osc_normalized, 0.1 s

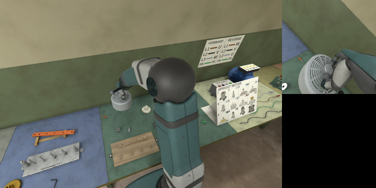R 611 61 1066, 1 0 -100, 100 8 1, 15, tips 16 25 107, 17 67 108, 6 45 63. Base. Head -20 43. Camera 18 145 1629, 69 -25 -68, -34 -94 0

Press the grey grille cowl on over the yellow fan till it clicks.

[-0.062, -0.117, 0.062, -0.001, -0.004, -0.062, 1.00, 0.000, 0.000, 0.000, 0.000, 0.000, 0.000, 0.000, 0.000, 0.000, 0.000, 0.000, 0.000, 0.000, 0.000]
